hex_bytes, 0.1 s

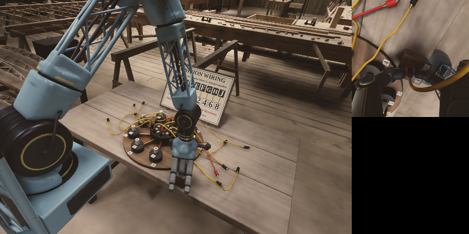R 72 690 619, 1 100 1, -14 1 -99, 17, tips 0 -22 158, 30 121 160, 0 18 160, -30 125 157. Base. Camera 1621, 3 56 83, 100 -6 0

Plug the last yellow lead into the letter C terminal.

800800800800800800EF58008148038008008008007ED800800800800800800800
